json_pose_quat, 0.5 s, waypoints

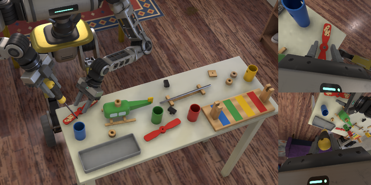R 457 -124 329, 27 37 -89, -72 69 6, 33. L 353 -21 38, 26 -54 -80, -90 -43 0, 42. Base. Camera 1232 -174 1308, -55 27 -79, 36 93 7
{"right": {"position": [0.457, -0.124, 0.329], "rotation": [0.202, -0.375, 0.897, 0.120], "gripper": 0.033}, "left": {"position": [0.353, -0.021, 0.038], "rotation": [0.166, 0.802, -0.508, 0.265], "gripper": 0.042}, "base": [0.000, 0.000, 0.000]}

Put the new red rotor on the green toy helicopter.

{"right": {"gripper": 0.023}, "left": {"position": [0.458, 0.065, 0.117], "rotation": [0.171, 0.787, -0.534, 0.257]}}
